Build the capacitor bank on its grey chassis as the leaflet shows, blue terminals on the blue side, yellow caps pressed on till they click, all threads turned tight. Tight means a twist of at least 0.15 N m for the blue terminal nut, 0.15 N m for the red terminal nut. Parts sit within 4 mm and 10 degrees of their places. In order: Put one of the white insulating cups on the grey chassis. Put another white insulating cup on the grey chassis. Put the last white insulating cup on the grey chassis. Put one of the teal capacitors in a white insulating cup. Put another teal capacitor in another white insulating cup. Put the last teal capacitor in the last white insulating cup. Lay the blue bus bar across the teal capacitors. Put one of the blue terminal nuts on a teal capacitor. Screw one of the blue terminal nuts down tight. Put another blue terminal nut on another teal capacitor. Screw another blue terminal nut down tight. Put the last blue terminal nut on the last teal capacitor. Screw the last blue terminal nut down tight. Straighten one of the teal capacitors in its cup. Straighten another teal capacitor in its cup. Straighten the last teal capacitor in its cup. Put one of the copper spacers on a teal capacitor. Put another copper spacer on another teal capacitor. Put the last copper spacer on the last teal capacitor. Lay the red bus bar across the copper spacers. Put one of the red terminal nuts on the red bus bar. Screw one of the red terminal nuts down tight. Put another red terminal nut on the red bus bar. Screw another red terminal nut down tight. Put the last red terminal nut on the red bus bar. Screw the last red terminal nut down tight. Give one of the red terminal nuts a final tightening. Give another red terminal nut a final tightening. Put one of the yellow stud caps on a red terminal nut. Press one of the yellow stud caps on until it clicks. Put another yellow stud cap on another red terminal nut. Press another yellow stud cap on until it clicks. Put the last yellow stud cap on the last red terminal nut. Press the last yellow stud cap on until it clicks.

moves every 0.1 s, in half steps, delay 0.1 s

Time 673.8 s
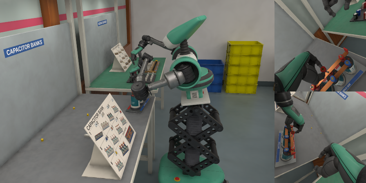C521 R497628745500600499413499450016t515525624i515569626m506544574r490540566l479539559e588614787 L496650691500600499586500449007t516469624i516438625m506455563r490457556l478458551e502635601

Lm500500502r500501502l501501502
Lt500496499m500500503
Lr500500502
L499500498503498500500
L497500497
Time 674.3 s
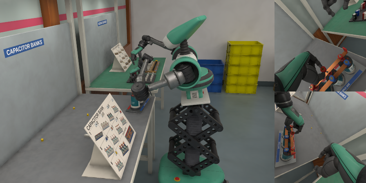C521 R497628745500600499413499450016t515525624i515569626m506544574r490540566l479539559e588614787 L496650691500600500586500449007t516469624i515438625m506455566r490458559l479459553e502635601

L499502496504500499500
L499502496504500499500
L497502497504500499500
L499500498506500500500
L499500498507500499500
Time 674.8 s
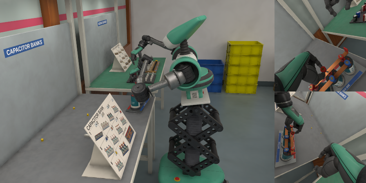C521 R497628745500600499413499450016t515525624i515569626m506544574r490540566l479539559e588614787 L495651691501600504586501449007t516469624i515438625m506455566r490458559l479459553e503636598

L500500497
L499500496504500499500e501498489
L500500497504500499500
L499502498504500499500
L499504498504500499500
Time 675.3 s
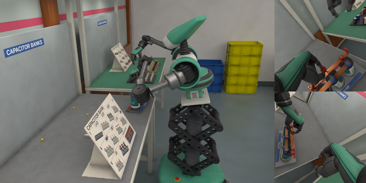C521 R497628745500600499413499450016t515525624i515569626m506544574r490540566l479539559e588614787 L495651690502600509586503449007t516469624i515438625m506455566r490458559l479459553e503637595

L499508498
L499510498
L500510500
L500510500
L502512499
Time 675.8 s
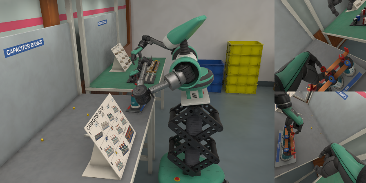C521 R497628745500600499413499450016t515525624i515569626m506544574r490540566l479539559e588614787 L495653690502599510586503450007t516469624i515438625m506455566r490458559l479459553e504639594

L502512499
L500512500
L500510500
L500512500
L502510499
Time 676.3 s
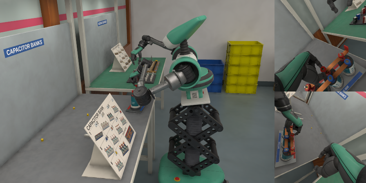C521 R497628745500600499413499450016t515525624i515569626m506544574r490540566l479539559e588614787 L495656690502599510586503450007t516469624i515438625m506455566r490458559l479459553e505640593

L500510500
L500510500
hold
hold
hold
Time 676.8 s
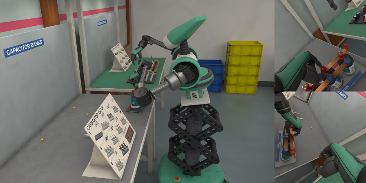C521 R497628745500600499413499450016t515525624i515569626m506544574r490540566l479539559e588614787 L495659690502599510586503449008t515469624i516438625m506455566r490458559l478459554e506641592

Lt500497499i501503499l500500501
Lt500499500i500501500l500500501
Lt500501500i500499500l500500499
Lt500501500i499499500l500500499
Lt500502500i500498500
Lt500502500i500497500
Lt500502500i500497500l501500501
Lm500501503r500500502l500500502
Lt500501500i499498500m500501505r500500503l500500503
L501500502496500501500m500499504r500500503l500500503
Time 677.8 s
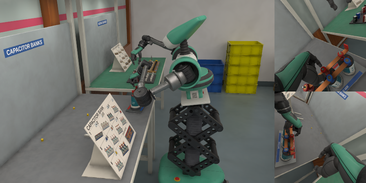C521 R497628745500600499413499450016t515525624i515569626m506544574r490540566l479539559e588614787 L495659690502599510586503449013t515473624i515434625m506456568r490458561l478459554e506641592

L503500503491500502500m500499503
L504498505489500502500m500500502r500500502l500500502
L504498505489500502500m500500502
L502498506491500502500m500500502
L505498506493500501500r500501501l501501501
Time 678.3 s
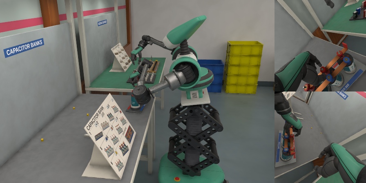C521 R497628745500600499413499450016t515525624i515569626m506544574r490540566l479539559e588614787 L495659691500600502586501449014t515473624i515432626m506456572r490458564l478459558e504639596

hold
Lm500501501r500501501
Lr500501501l500501501
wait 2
Lt500496500i500506500
hold
Lt500496500i501506500
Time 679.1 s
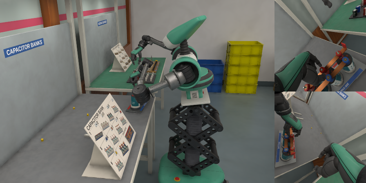C521 R497628745500600499413499450016t515525624i515569626m506544574r490540566l479539559e588614787 L496658691500600500586500449011t515471624i515435626m506457574r490460566l478461560e504639599

Lt500499500i500501499
Lt500497499i501506498
Lt501492498i502510497m500500497r500500498l501499498
Lt501489497i502513497r500500497
Lm500500497r500500497l501499497
Lm500500497r500500497
Lm500500497r500500497l501500498
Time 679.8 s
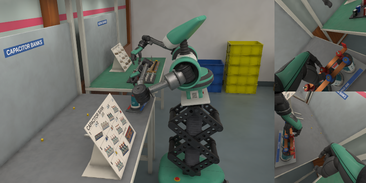C521 R497628745500600499413499450016t515525624i515569626m506544574r490540566l479539559e588614787 L496658691500600500586500449008t515469624i515438626m507457571r490460563l479460557e504639599

Lm500500497r500500497l500500498
hold
Lm500500497r500499497l500500498
hold
Lm500500497r500499498l500499498
hold
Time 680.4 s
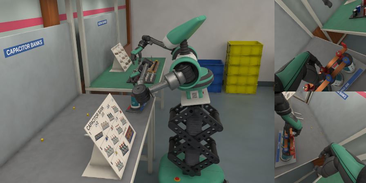C521 R497628745500600499413499450016t515525624i515569626m506544574r490540566l479539559e588614787 L496658691500600500586500449008t515469624i515438626m507456565r490459558l479460553e504639599

Lm500499498r500499498l500499498
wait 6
Lt501494498i501506498m500500501r500500501l500500501
Lt500504500i500496500m500500502r500501502l500501502
Lt500505500i500495500m500500503r500501503
Lm500500503l501501502
Lt501502500i499499500r500500502
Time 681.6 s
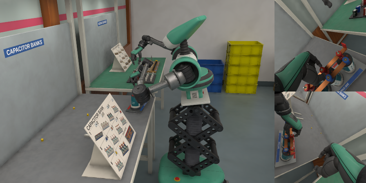C521 R497628745500600499413499450016t515525624i515569626m506544574r490540566l479539559e588614787 L496658691500600500586500449013t515472624i515434626m507456565r490459558l478460553e504639599

Li499500500m500500502
Lt502499500i500502500r500500501l500500501
Lt501494499i501506499m500500502r500500501
Lt501488498i502513498r500500501l500500501
Lt500485497i502515497r500500501
L500500500t497487497i502514496
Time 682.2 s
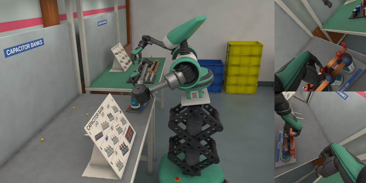C521 R497628745500600499413499450016t515525624i515569626m506544574r490540566l479539559e588614787 L496658691500600500586500449008t517469623i515437626m507456569r491459561l478460555e504639599

Lt496488497i502514496r500500501l500500501
Lt496487497i503514496m500500501
Li504514496
Lt498485496i505515495
Lt498485496
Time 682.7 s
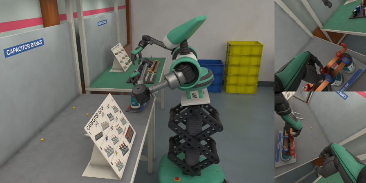C521 R497628745499600499413499450016t515525624i515569626m506544574r490540566l479539559e588614787 L496658691500600500586500449007t512468624i517438626m507456570r491459562l478460556e504639599

Lt499484497i502516495
hold
Lt502485498i499515496
Lt497499500i503502500
Lt495502500i505499500
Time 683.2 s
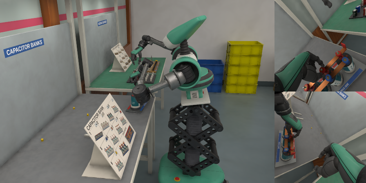C521 R497628745499600499413499450016t515525624i515569626m506544574r490540566l479539559e588614787 L496658691500600500586500449000t504464624i526442626m507456570r491459562l478460556e504639599

Lt496503500
Lt500505500i499496500
Lt508507500i493493500
Lt513507500i487493500
Lt514505500i488496500
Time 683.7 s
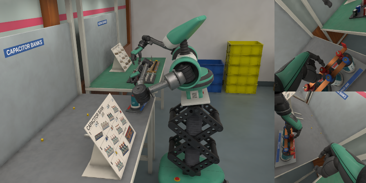C521 R497628745500600499413499450016t515525624i515569626m506544574r490540566l479539559e588614787 L496658691500600500586500449010t506470624i525436626m507456570r491459562l478460556e504639599

Lt509499499i493502499
Lt504491498i499510498
Lt501485497i502515497
Lt497487497i502515497
Li502514496
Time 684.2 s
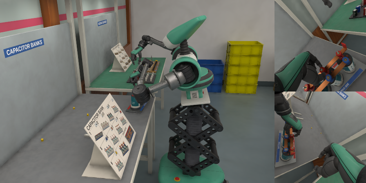C521 R497628745500600499413499450016t515525624i515569626m506544574r490540566l479539559e588614787 L496658691500600500586500449008t517469624i516437626m507456570r491459562l478460556e504639599

Lt497487497i503514496
Lt498486496i504514495
Lt498485496i504514495
Lt498485496i503515495
Lt499484497i502515496
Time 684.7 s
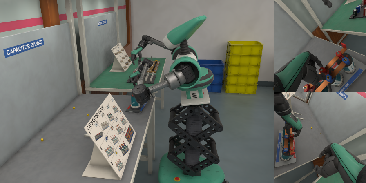C521 R497628745500600499413499450016t515525624i515569626m506544574r490540566l479539559e588614787 L496658691500600500586500449006t510468624i520439626m507456570r491459562l478460556e504639599

Li501515496
Lt503484498i500515496
Lt497498500i503503499
Lt496501500i504500499
Lt495502500i504498500
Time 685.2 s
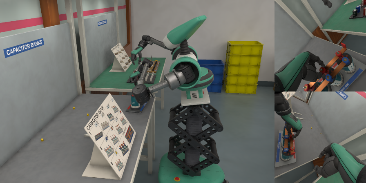C521 R497628745499600499413499450016t515525624i515569626m506544574r490540566l479539559e588614787 L496658691500600500586500449000t504464624i527442626m507456570r491459562l478460556e504639599

Lt498504500i501497500
Lt505507500i495494500
Lt512508500i489493500
Lt515506500i487494500
Lt511501500i491499500
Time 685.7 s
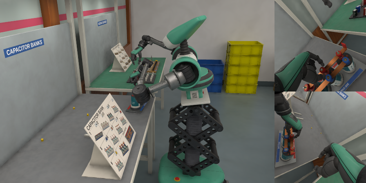C521 R497628745500600499413499450016t515525624i515569626m506544574r490540566l479539559e588614787 L496658691500600500586500449012t509472624i522434626m507456570r491459562l478460556e504639599

Lt505494499i496506499
Lt502487497i501513497
Lt501485497i502515497
Lt497487497i502514497
Li502514496
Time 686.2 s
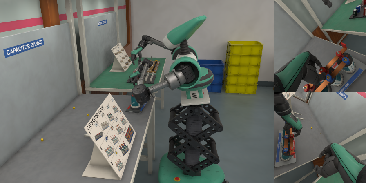C521 R497628745500600499413499450016t515525624i515569626m506544574r490540566l479539559e588614787 L496658691500600500586500449008t517469624i516437626m507456570r491459562l478460556e504639599

Lt497487496i503514495
Lt497486496i504515495
Lt497485496i504515495
Lt498484497i503515496
Lt500484497i502515495
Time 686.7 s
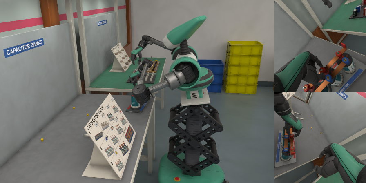C521 R497628745500600499413499450016t515525624i515569626m506544574r490540566l479539559e588614787 L496658691500600500586500449005t509467624i521439626m507456570r491459562l478460556e504639599

Lt502484497i501515495
Lt503485497i499515495
Lt497500500i503501500
Lt495503500i504498500
Li503497500
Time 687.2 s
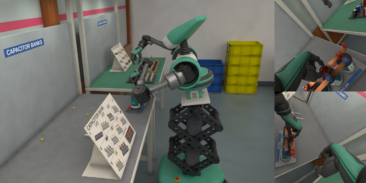C521 R497628745499600499413499450016t515525624i515569626m506544574r490540566l479539559e588614787 L496658691500600500586500449000t503464624i527442626m507456570r491459562l478460556e504639599

Lt501506500i498495500
Lt509508500i491493500
Lt515507500i487494500
Lt513503500i489497500
Lt508497499i495504499
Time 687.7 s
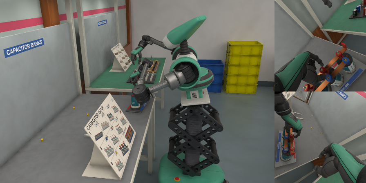C521 R497628745500600499413499450016t515525624i515569626m506544574r490540566l479539559e588614787 L496658691500600500586500449013t509472624i521434626m507456570r491459562l478460556e504639599

Lt503490498i500511498
Lt501485497i502515497
Lt497487497i502514497
hold
Lt497487497i502514496
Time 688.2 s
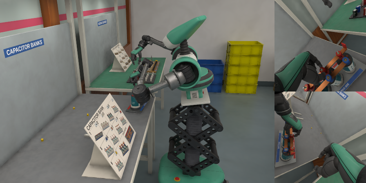C521 R497628745500600499413499450016t515525624i515569626m506544574r490540566l479539559e588614787 L496658691500600500586500449008t515469624i516437626m507456570r491459562l478460556e504639599

Lt498486496i503514495
Lt498485496i504515495
Lt498485496i504515495
Lt499484497i503515495
Lt501484498i501516496
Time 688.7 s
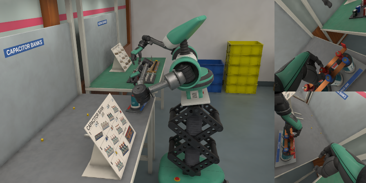C521 R497628745500600499413499450016t515525624i515569626m506544574r490540566l479539559e588614787 L496658691500600500586500449005t508467624i522439626m507456570r491459562l478460556e504639599

hold
Lt497499500i502502500
Lt496501500i504499500
Lt495502500i504498500
Lt499504500i500496500
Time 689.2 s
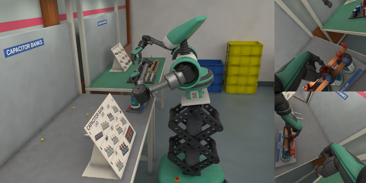C521 R497628745499600499413499450016t515525624i515569626m506544574r490540566l479539559e588614787 L496658691500600500586500449001t502465624i528442626m507456570r491459562l478460556e504639599

Lt506507500i493493500
Lt513508500i488493500
Lt514506500i487495500
Lt510500499i492501499
Lt505492498i498508498
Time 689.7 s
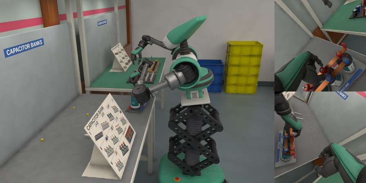C521 R497628745500600499413499450016t515525624i515569626m506544574r490540566l479539559e588614787 L496658691500600500586500449014t514474624i516433626m507456570r491459562l478460556e504639599

Lt502486497i502514497
Lt500486497i502515497
Lt497488497
Lt497487497i503514496
Lt497487496i504514495
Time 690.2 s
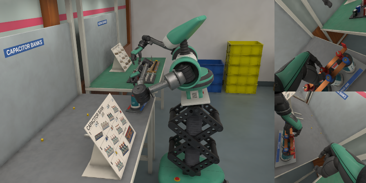C521 R497628745500600499413499450016t515525624i515569626m506544574r490540566l479539559e588614787 L496658691500600500586500449008t515469624i515437626m507456570r491459562l478460556e504639599

Lt497486496i504515495
Lt498485496i503515495
Lt499484497i502515495
Lt500484497i501515495
Lt502484498i501515496
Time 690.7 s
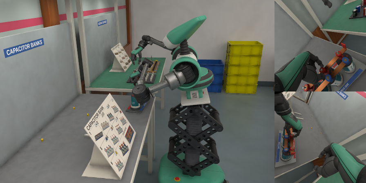C521 R497628745499600499413499450016t515525624i515569626m506544574r490540566l479539559e588614787 L496658691500600500586500449004t507466624i523440626m507456570r491459562l478460556e504639599

Li499515495
Lt497500500i504501500
Lt495503500i504498500
Lt497504500i502497500
Lt503507500i497494500
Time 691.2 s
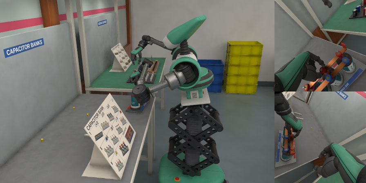C521 R497628745500600499413499450016t515525624i515569626m506544574r490540566l479539559e588614787 L496658691500600500586500449001t501465624i529442626m507456570r491459562l478460556e504639599

Lt510508500i490493500
Lt515507500i487494500
Lt512502500i490498500
L500500500t507495499i496505499
Lt502488498i500512498
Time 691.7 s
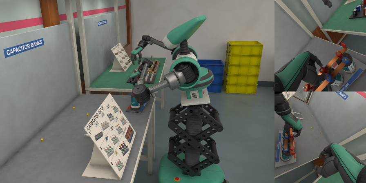C521 R497628745500600499413499450016t515525624i515569626m506544574r490540566l479539559e588614787 L496658691500600500586500449014t515473624i516433626m507456570r491459562l478460556e504639599

Lt501485497i502515497
Lt497487497i502514497
Li502514496
Lt497487496i503514495
Lt497486496
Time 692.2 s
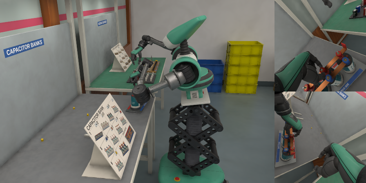C521 R497628745499600499413499450016t515525624i515569626m506544574r490540566l479539559e588614787 L496658691500600500586500449007t514469624i516438626m507456570r491459562l478460556e504639599

Lt498485496i504514495
Lt498484496i503515495
Lt499484497i503515496
Lt501484497i501515495
Lt502484497i499515495
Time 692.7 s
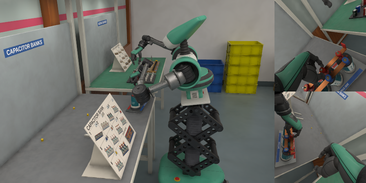C521 R497628745499600499413499450016t515525624i515569626m506544574r490540566l479539559e588614787 L496659691500600500586500449004t507466624i523440626m507456570r491459562l478460556e504639599

Lt497499500i503502500
Lt495502500i504499500
Li504498500
Lt500505500i499495500
Lt508507500i493493500
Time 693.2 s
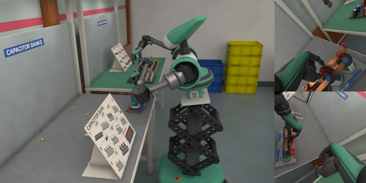C521 R497628745500600499413499450016t515525624i515569626m506544574r490540566l479539559e588614787 L496659691500600500586500449003t500466624i530441626m507456570r491459562l478460556e504639599

Lt513507500i487493500
Lt514505500i488496500
Lt509499499i493502499
Lt504491498i499510498
Lt501485497i502515497
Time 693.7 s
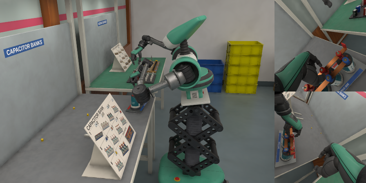C521 R497628745500600499413499450016t515525624i515569626m506544574r490540566l479539559e588614787 L496659691500600500586500449012t516472624i515435625m507456570r491459562l478460556e504639599

Lt497487497i502514497
Lt497487497
Lt497487497i503514496
Lt498487497
Lt498486496i504515495
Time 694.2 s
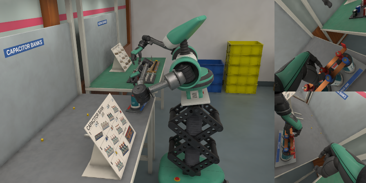C521 R497628745499600499413499450016t515525624i515569626m506544574r490540566l479539559e588614787 L496658691500600500586500449007t514469624i516438626m507456570r491459562l478460556e504639599

Lt498485496
Lt499484497i503515495
Li502515496
Lt502484498i501515496
Lt497498500i503503500
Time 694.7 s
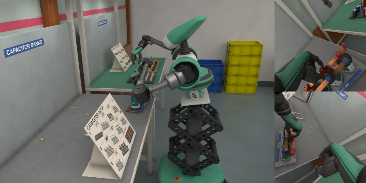C521 R497628745499600499413499450016t515525624i515569626m506544574r490540566l479539559e588614787 L496658691500600500586500449002t505465624i525441626m507456570r491459562l478460556e504639599

Lt496501500i503500500
Lt495502500i503498500
Lt498504500i501496500
Lt505506500i496493500
Lt512507500i489493500
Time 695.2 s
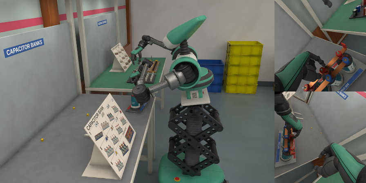C521 R497628745500600499413499450016t515525624i515569626m506544574r490540566l479539559e588614787 L496659691500600500586500449005t500467624i529439626m507456570r491459562l478460556e504639599

Lt515506500i487495500
Lt511501499i491499499
Lt505494499i496506499
Lt502487497i501513497
Lt501485497i502515497
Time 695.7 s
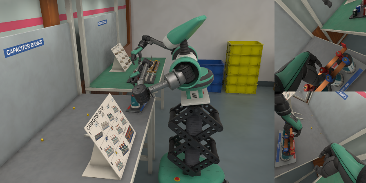C521 R497628745500600499413499450016t515525624i515569626m506544574r490540566l479539559e588614787 L496659691500600500586500449011t516471624i515435625m507456570r491459562l478460556e504639599

Lt497487497
Li502514496
Lt496487496i503514495
Lt497486496i504515495
Lt498485496i505515495
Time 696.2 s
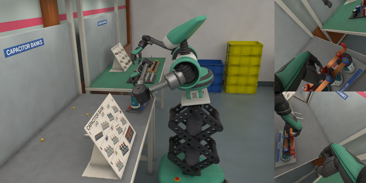C521 R497628745500600499413499450016t515525624i515569626m506544574r490540566l479539559e588614787 L496658691500600500586500449007t513469624i517438626m507456570r491459562l478460556e504639599

Lt499484497
Lt500484497i502515496
Lt501484497i500515496
hold
Lt497500500i503501500
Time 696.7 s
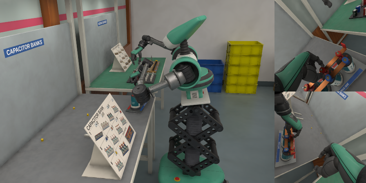C521 R497628745499600499413499450016t515525624i515569626m506544574r490540566l479539559e588614787 L496658691500600500586500449000t504464624i526442626m507456570r491459562l478460556e504639599

Lt495503500i504498500
Lt496503500i503497500
Lt502505500i498494500
Lt510507500i492493500
Lt515507500i487494500
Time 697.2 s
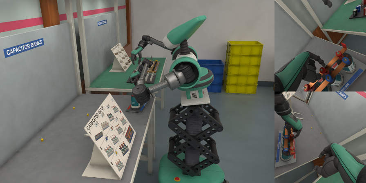C521 R497628745500600499413499450016t515525624i515569626m506544574r490540566l479539559e588614787 L496659691500600500586500449007t502468624i528438626m507456570r491459562l478460556e504639599

Lt513504500i489498500
Lt507497499i494503499
Lt502490498i499511498
Lt501485497i502515497
Lt497487497i502514496
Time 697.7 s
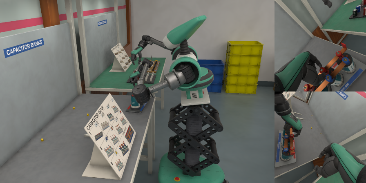C521 R497628745500600499413499450016t515525624i515569626m506544574r490540566l479539559e588614787 L496659691500600500586500449009t516470623i515437625m507456570r491459562l478460556e504639599

hold
Lt497487497i503514496
Lt498486497i504514496
Lt498485497i505514496
Lt498485496i504515495
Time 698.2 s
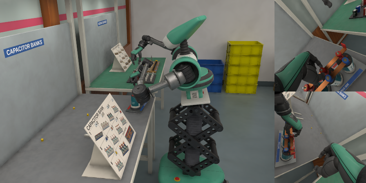C521 R497628745500600499413499450016t515525624i515569626m506544574r490540566l479539559e588614787 L496658691500600500586500449007t512468624i518438626m507456570r491459562l478460556e504639599

Lt499484496i502516495
Lt501484497
Li499515496
Lt497498500i503502500
Lt496501500i505500500
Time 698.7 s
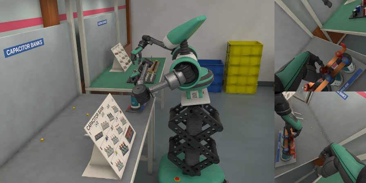C521 R497628745499600499413499450016t515525624i515569626m506544574r490540566l479539559e588614787 L496658691500600500586500449000t504464624i526442626m507456570r491459562l478460556e504639599

Lt495502500i504498499
L500502500t500504500i501496499
Lt506507500i494493500
Lt513508500i488493500
Lt514506500i487495500
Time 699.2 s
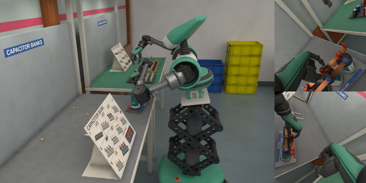C521 R497628745500600499413499450016t515525624i515569626m506544574r490540566l479539559e588614787 L496659691500600500586500449007t502469624i528438625m507456570r491459562l478460556e504639599

Lt510500500i492501500
Lt505492499i498508499
Lt501486497i501514497
Lt501485497i502515497
Lt497487497
